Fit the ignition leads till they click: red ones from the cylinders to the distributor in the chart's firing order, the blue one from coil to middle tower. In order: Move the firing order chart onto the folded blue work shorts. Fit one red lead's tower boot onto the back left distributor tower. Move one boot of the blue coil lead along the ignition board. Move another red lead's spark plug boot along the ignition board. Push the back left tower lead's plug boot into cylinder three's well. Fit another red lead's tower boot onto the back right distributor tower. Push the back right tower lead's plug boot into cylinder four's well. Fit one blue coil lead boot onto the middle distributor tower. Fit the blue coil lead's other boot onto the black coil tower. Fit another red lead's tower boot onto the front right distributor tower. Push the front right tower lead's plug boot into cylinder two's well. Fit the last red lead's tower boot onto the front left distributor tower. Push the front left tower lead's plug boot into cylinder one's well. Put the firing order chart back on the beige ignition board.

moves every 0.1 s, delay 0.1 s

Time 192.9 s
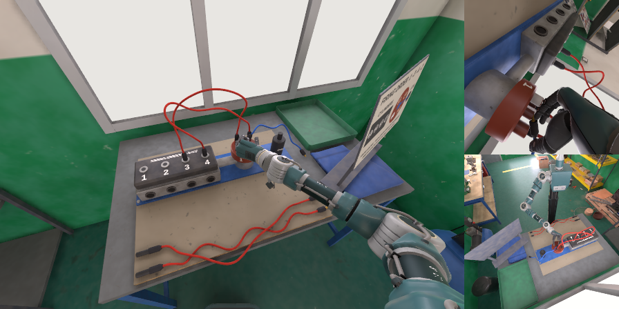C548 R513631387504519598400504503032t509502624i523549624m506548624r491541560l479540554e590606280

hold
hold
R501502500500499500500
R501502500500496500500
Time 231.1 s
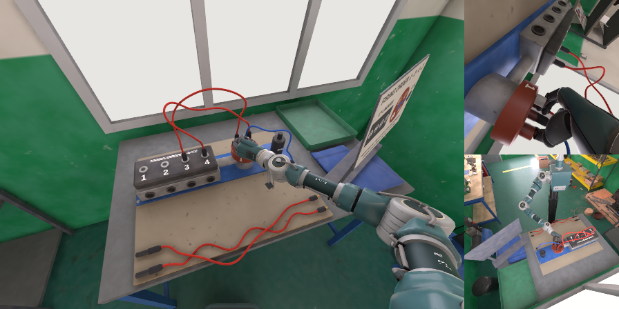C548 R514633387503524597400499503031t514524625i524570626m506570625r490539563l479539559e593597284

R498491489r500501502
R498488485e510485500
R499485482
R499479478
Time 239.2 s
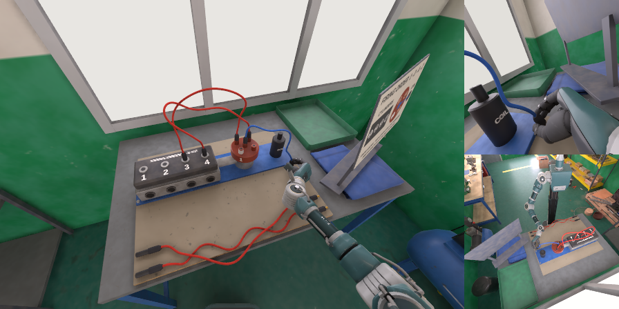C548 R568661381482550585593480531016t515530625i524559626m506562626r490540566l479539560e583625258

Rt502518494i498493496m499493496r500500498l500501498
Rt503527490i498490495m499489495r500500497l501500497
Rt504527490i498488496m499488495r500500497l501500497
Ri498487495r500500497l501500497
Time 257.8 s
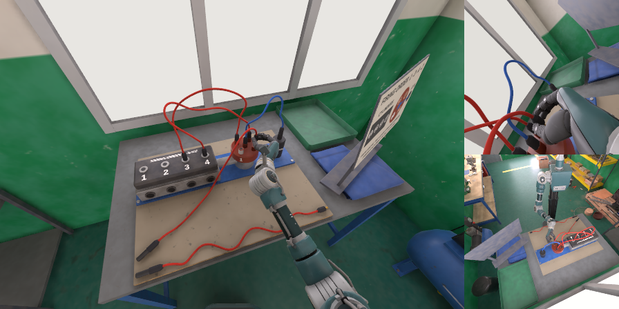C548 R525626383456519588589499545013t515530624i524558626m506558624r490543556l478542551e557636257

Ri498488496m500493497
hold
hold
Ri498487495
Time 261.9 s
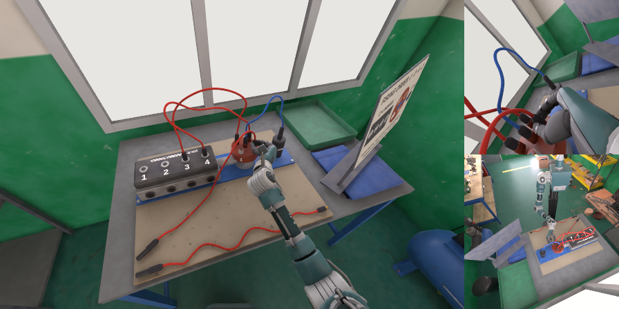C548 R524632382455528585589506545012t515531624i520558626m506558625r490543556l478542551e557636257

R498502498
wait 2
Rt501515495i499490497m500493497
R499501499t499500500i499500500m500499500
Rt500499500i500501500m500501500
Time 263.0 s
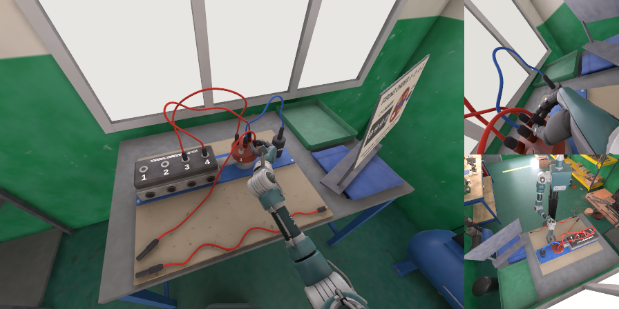C548 R524632381455528585589506545020t516528624i522562627m506563625r490543556l478542551e557636256

Rt499497500r500498507l501498506
Rl501499503
Ri501500499r500500504
R499499498t500501500r500500502l500500502
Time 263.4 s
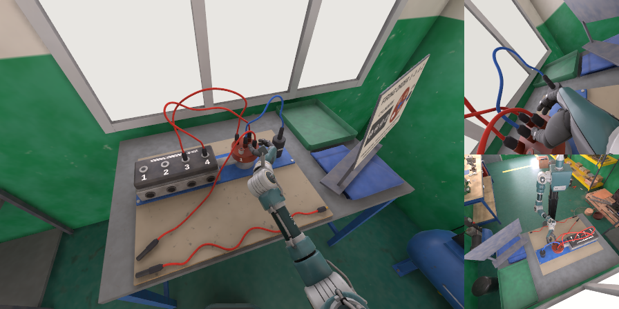C548 R524632381455528585589506545032t515523624i523571626m506570625r490541563l479540556e557636256

R500496496r500500502
R503493492r500500502
R505490488l500500502
R507487485e513499493
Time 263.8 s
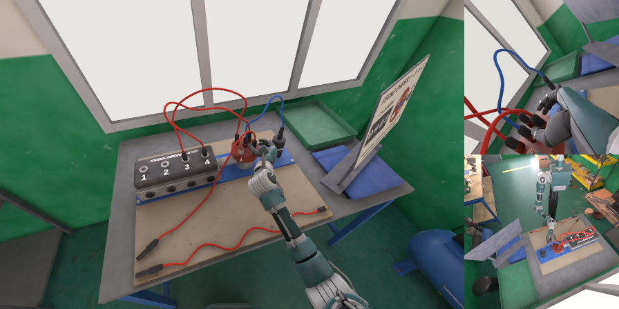C548 R524631380455528585589506545031t515524624i524570625m506570625r490541565l478539558e558636255

R508482482e515498492
R510477479e517497491
R511474473e518497487
R513475466e521498481
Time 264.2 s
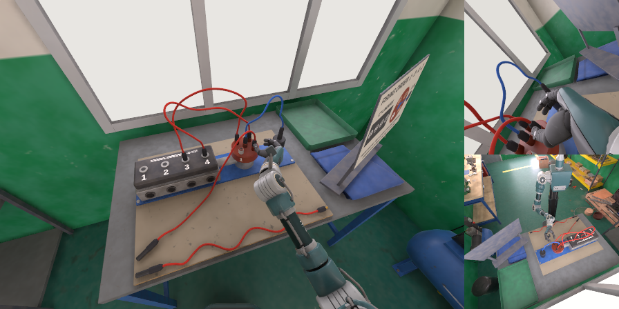C548 R528624373455528585589506545031t515524624i524570625m506570625r490541566l478539559e563636251

R513478459e521498473
R512482452e521497466
R503488453500498498500e520495465
R491494460500493494500e520492472
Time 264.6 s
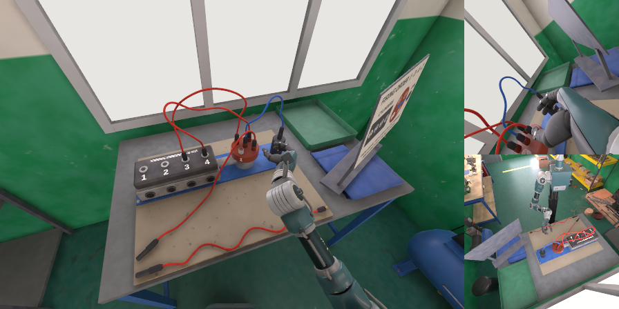C548 R534614354455528585589506545031t515524624i524570625m506570625r490541566l478539559e574634237

R479499471500489490500e519492483
R469503479499486488500e515493494
R463505484499485488500e511494502
R460506485499485487500e509495507
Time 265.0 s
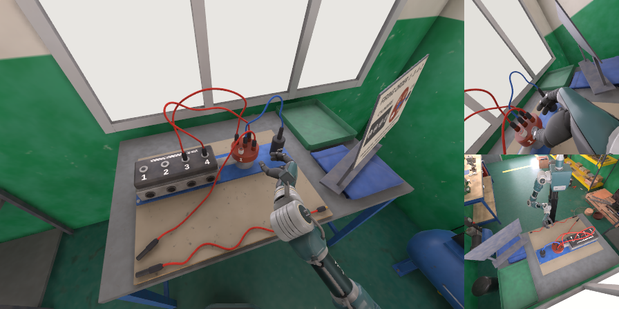C548 R526614343448535578582496557031t515524624i524570625m506570625r490541566l478539559e579632233

R460507485499484487500e507496510
R460507485499484487500e505497512
R460507485499484487500e502498515
R460507485499485487500e500498517
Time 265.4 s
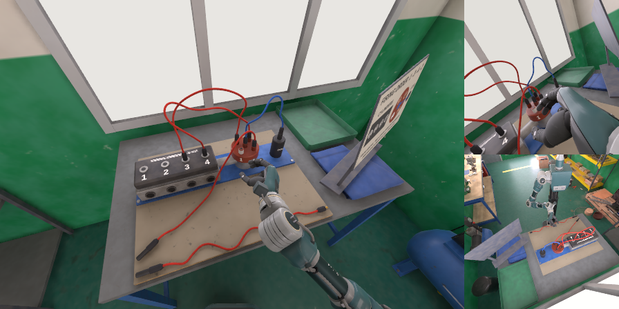C548 R510617337439546564565483574031t515524624i524570625m506570625r490541566l478539559e581631237

R460508484499485488500e498499518
R460508483499485488500
R461508483499484487500
R461509483499484487500
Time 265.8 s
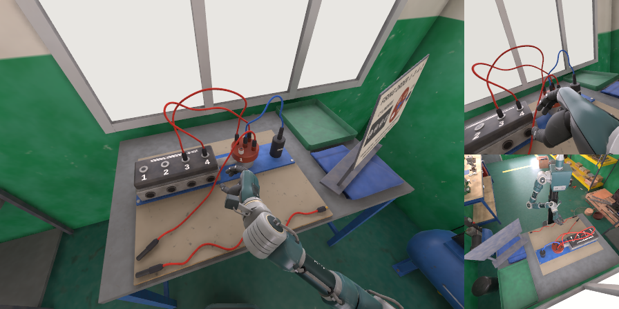C548 R493621330436559550544475586031t515524624i524570625m506570625r490541566l478539559e579631244

R461510482499485487500e490499523
R461510481499485487500
R462510481498484487500
R462511480498484488500
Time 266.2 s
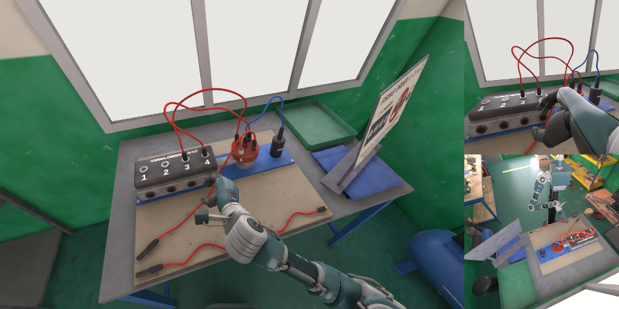C548 R477626322439571535518470594031t515524624i524570625m506570625r490541566l478539559e574632254

R462511480499485488500
R462511480499485487500e477499524
R462511480499485487500e475497526
R462511480499484487500e473497525
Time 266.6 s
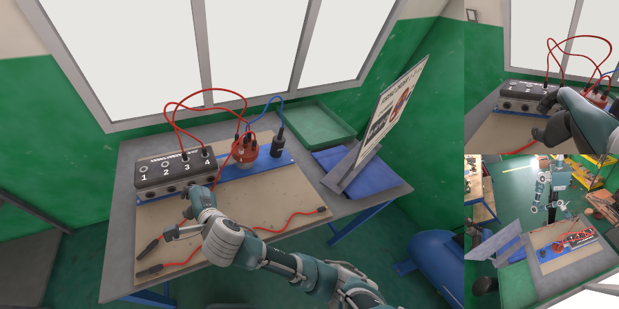C548 R462631314447582521492471595031t515524624i524570625m506570625r490541566l478539559e564632263

R462512479499484487500e470497522
R462512479499485487500e467496521
R462512479499485488500e465494520
R462513480498485488500
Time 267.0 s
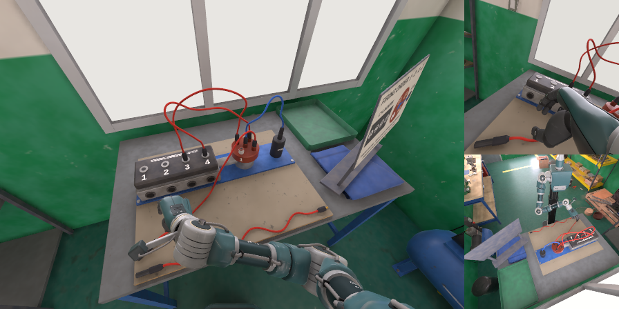C548 R445637304462592508462477590031t515524624i524570625m506570625r490541566l478539559e548630274

R466516482498485487500
R472520486499485487500
R480525491499485488500
R488530495499485488500
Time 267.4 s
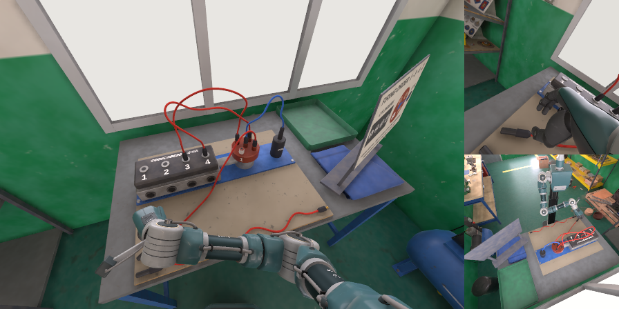C548 R434643298477597500443487581031t515524624i524570625m506570625r490541566l478539559e538627279

R494528498499488490500
R497522500499491493500
R499514500500495496500
hold
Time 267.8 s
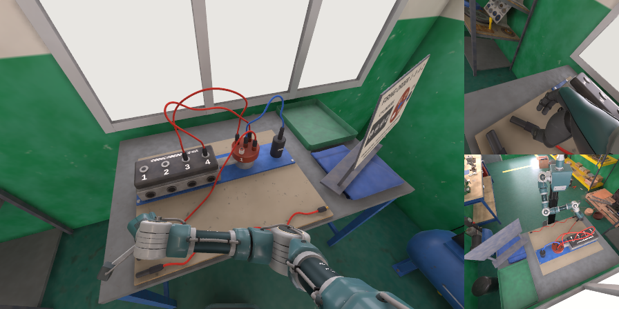C548 R431655296492600495428497569031t515524624i524570625m506570625r490541566l478539559e534625282

hold
hold
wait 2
R500501500
Re502497503
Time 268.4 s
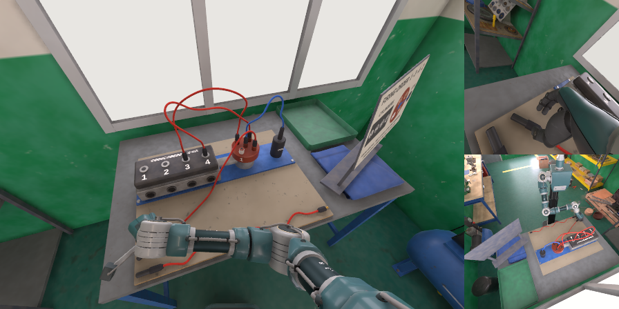C548 R431656297493600496427498568031t515524624i524570625m506570625r490541566l478539559e534625282

R500500499500499500500
hold
hold
R503505497502500499500
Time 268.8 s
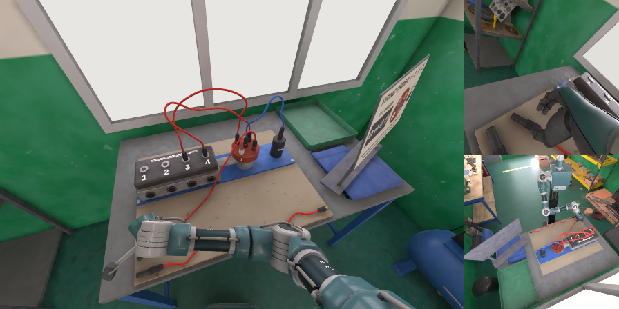C548 R431657297493600495426498568031t515524624i524570625m506570625r490541566l478539559e535624283

R505509496503499497500
R505512496
R503511498
R502511499
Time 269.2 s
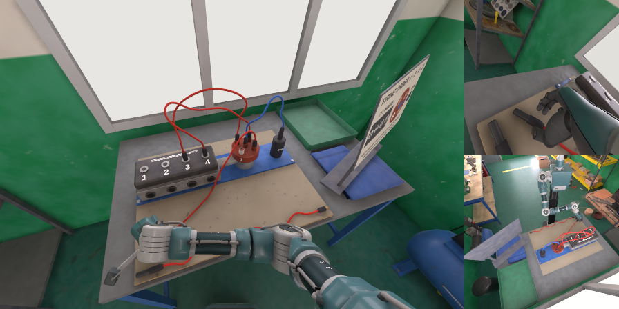C548 R433661296496600498426498567031t515524624i524570625m506570625r490541566l478539559e536625282

R501510500
R500506500
hold
hold
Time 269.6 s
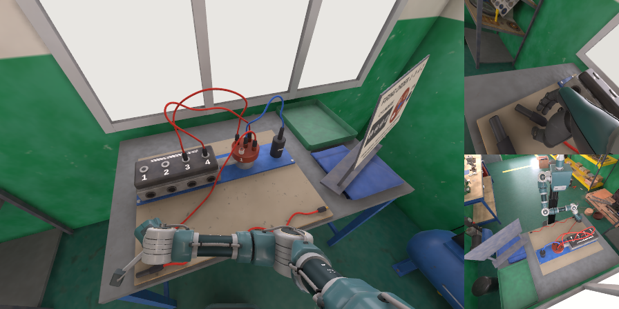C548 R433664296496600498426498567031t515524624i524570625m506570625r490541566l478539559e537626281

Rt500503500i500499500m500498500
R500500500t500505500i500497500m500496500
hold
Rt500504500i500497500m500496500
Rt500504500i500497500m500496500
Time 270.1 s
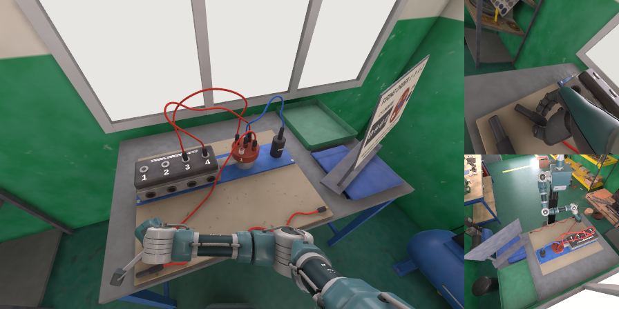C548 R433664296496600498426498567024t515528624i524567625m506566625r490541566l478539559e537626281

Rt500504500i500497500m500496500
Rt500504500i500497500m500496500
Rt500504500i500497500m500496500
Rt500499500i500497501m500501500
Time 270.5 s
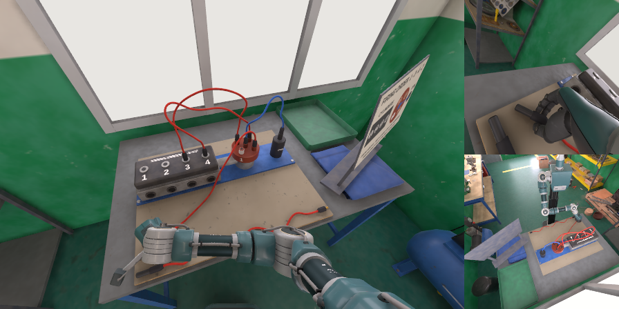C548 R433664296496600498426498567016t515532625i524564625m506562625r490541566l478539559e537626281

Ri500496501m500501500
Rt500506498i499499499m500497499
Rt501518494i499495497m499491497r500500498l501500498
Rt503527490i498491496m499488495r500500497
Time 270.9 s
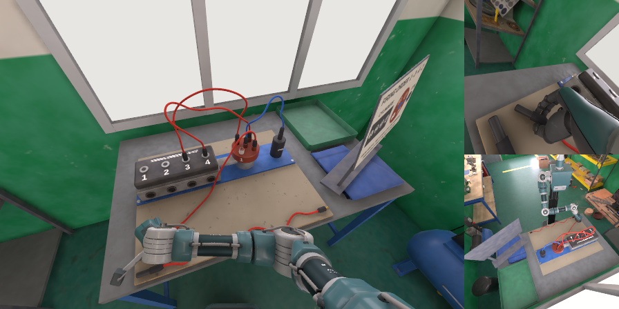C548 R433664296496600498426498567014t515533624i524563625m506561625r490541566l478539559e537626281

Rt503527489i498488496m499487494l501500497
Rt503525490r500500497
Rr500500497l501500498
R500501499r500500497l500500498
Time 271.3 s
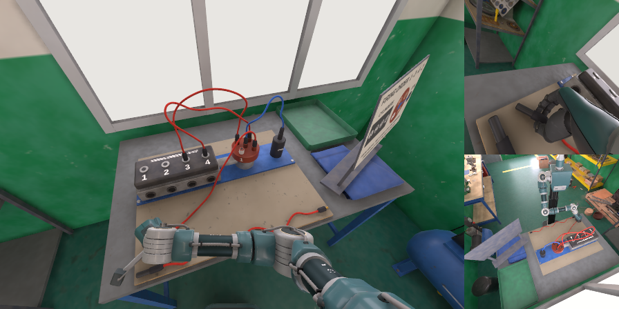C548 R433664296496600498426498567012t515535624i523563625m506561625r490541562l479540556e537626281

Rr500500497l500500498
hold
Rt502524490r500501497l500501498
hold
R499499499
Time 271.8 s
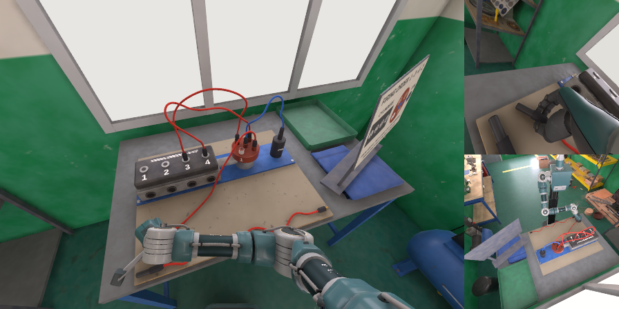C548 R433664296496600498426498567012t515535624i523563625m506561625r490541559l479540553e537626281

R499497499r499501498l500501498
R499496499
R500495499
R500488500
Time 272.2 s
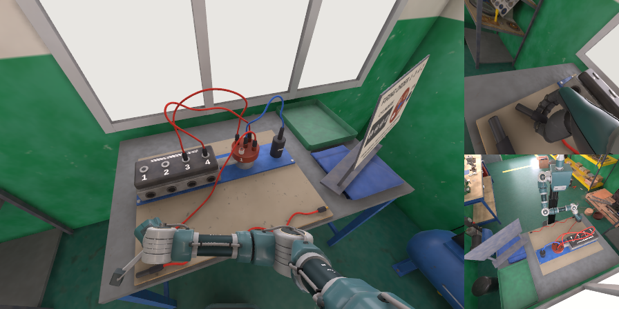C548 R433663296496600498426498567012t515535624i523563625m506561625r490542556l478541551e537626281

R500480501501500499500
R498478501505499498500
R497480502509498495500
R496481503513496493500e486487514
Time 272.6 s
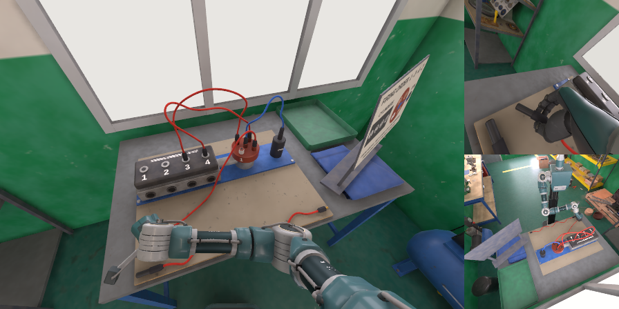C548 R433657297497600501425497567012t515535624i523563625m506561625r490542556l478541551e535624283

R496480505516496491500
R497481506518495491500
R497481506518495491500
R497481506517496491500
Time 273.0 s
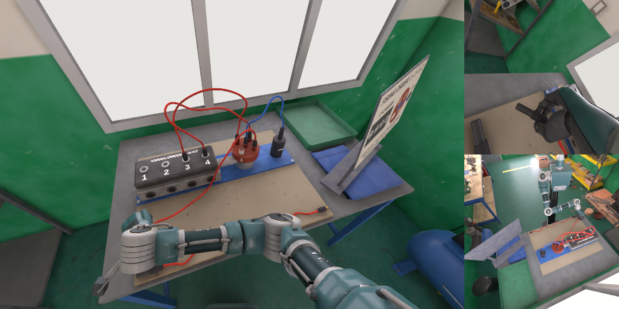C548 R433649300508597522421492561012t515535624i523563625m506561625r490542556l478541551e529619289

R496481506517496490500e483490507
R496481506517496490500e485495502
R497482506517495491500e487499497
R498482506517495491500e490502494
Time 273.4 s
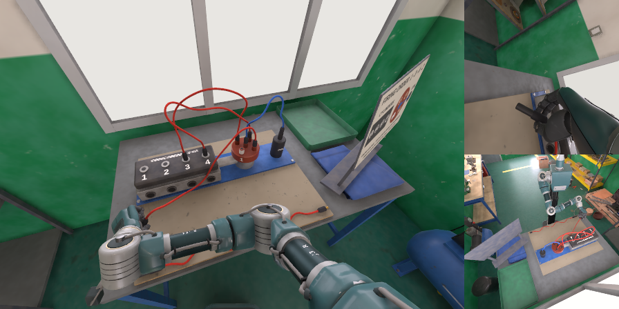C548 R432639304519585549415489552012t515535624i523563625m506561625r490542556l478541551e521614291

R498482506518496491500t501523491r500501500e491505491
R497482506518496491500e491507490
R497483506517496491500e493507490
R498483507517496490500e496507490
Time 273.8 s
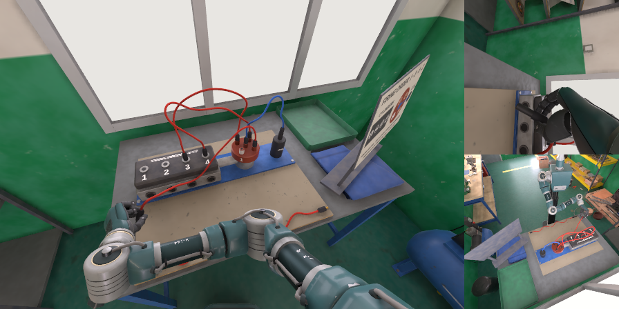C548 R430631308525567570411488543012t515535624i523562625m506561625r490543556l478541551e518617287

R498483507518495490500e498507490
R498483507518495491500e499508491
R499483507517495491500e501508492
R499482508517496491500e502505495
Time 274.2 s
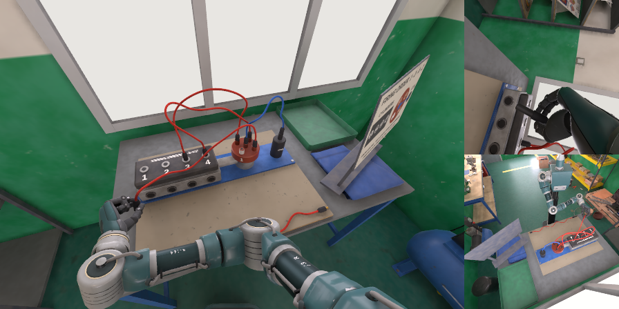C548 R430624312528547584407491536012t515535624i523562625m506561625r490543556l478541551e517619284

R499483508518496491500e503502498
R498483508518495491500e504501501
R499483508518495491500e506502501
R499483508517495491500e507501502
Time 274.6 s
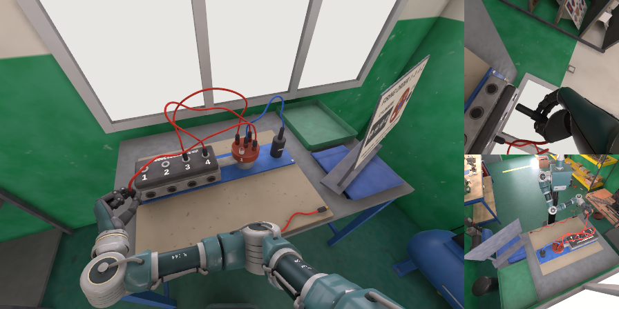C548 R429616316526521594404496528012t514535624i523562625m506561625r490543556l478541551e518621283

R500485509517496491500e509501502
R501486510518496491500e511501503
R501487511517495491500
R502487513511496494500
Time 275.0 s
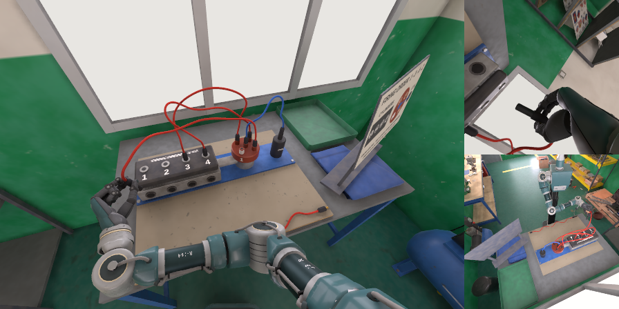C548 R429608321521494598402502521012t514535624i523562625m506561625r490543556l478541551e521621283

R503487516504497497500
R505487519494498501500e508489514
R506488521486499504500e506487515
R507489523482500506500e505481520
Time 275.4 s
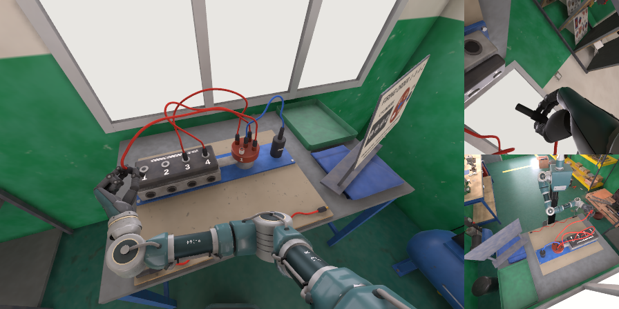C548 R430602329516489598402506517012t514535624i523562625m506561625r490543556l478541551e526616290

R507492525481500506500e507475524
R507495526481500506500e510471526
R506498527481500506500e511469526
R504504534485500505500e513465526
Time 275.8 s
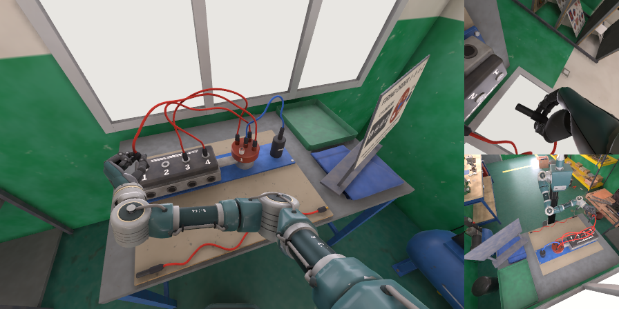C548 R432601338516514598401502516012t514535624i523562625m506561625r490543556l478541551e528608298

R502511543490500503500e513463524
R500519545495500502500e508475515
R498523540
R497525525505499498500
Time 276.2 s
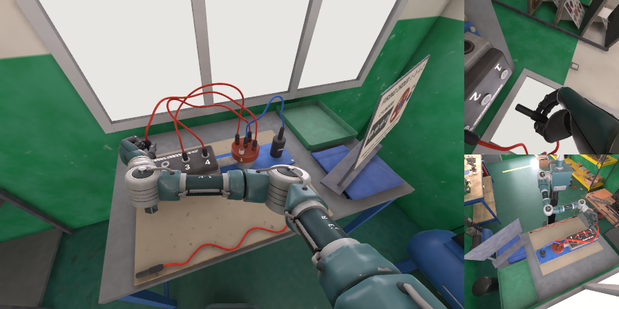C548 R433606355515530594401499516012t514535624i523562625m506561625r490543556l478541551e532595307

R497524510511499496500
R498523501510499497500
R499521499e498517490
R500519500502500499500
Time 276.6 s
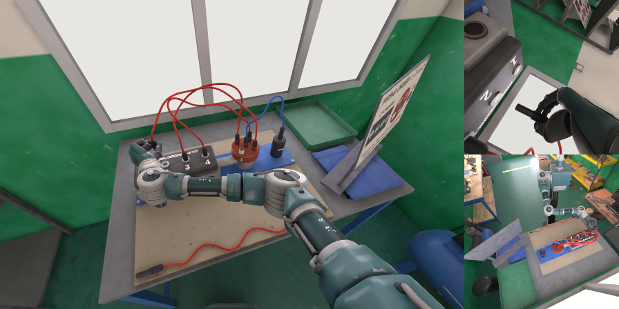C548 R433615362515521597401501515012t514535624i523562625m506561625r490543556l478541551e531598305

R500517499
R500511499
hold
Ri499487495m499486493
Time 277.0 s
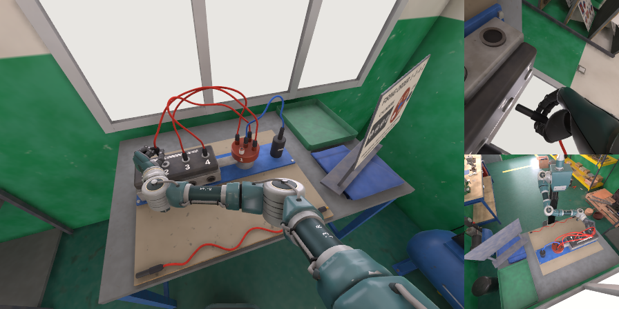C548 R433622362516519597401502516012t514535624i523562625m506561625r490543556l478541551e531603302

hold
hold
hold
hold
